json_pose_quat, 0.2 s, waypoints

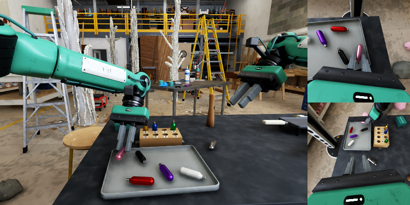R 581 -455 170, -18 69 -70, 97 26 1, 23. L 579 -126 39, -54 17 -82, 29 96 1, 16. Camera 129 -193 274, 97 -5 -22, -5 -100 0
{"right": {"position": [0.581, -0.455, 0.170], "rotation": [0.305, -0.561, -0.732, -0.237], "gripper": 0.023}, "left": {"position": [0.579, -0.126, 0.039], "rotation": [0.293, -0.137, -0.945, -0.049], "gripper": 0.016}}

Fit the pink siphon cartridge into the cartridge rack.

{"right": {"position": [0.580, -0.455, 0.170], "rotation": [0.309, -0.562, -0.730, -0.238]}, "left": {"position": [0.587, -0.134, 0.081], "rotation": [0.243, -0.133, -0.960, -0.045], "gripper": 0.000}}
